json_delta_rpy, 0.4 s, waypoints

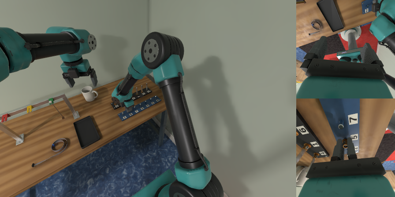R 596 -229 43, -1 0 -100, -100 -5 1, 13. L 587 -34 355, 0 0 -100, -46 -89 0, 94. Camera 39 -43 704, 61 -38 -70, -53 -85 0

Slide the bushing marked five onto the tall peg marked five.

{"right": {"position": {"x": 11.8, "y": -19.1, "z": 58.2}, "rotation": {"roll": 0.0, "pitch": 0.1, "yaw": 0.0}, "grip": 0.00}, "left": {"position": {"x": 0.1, "y": 0.0, "z": 0.0}}}
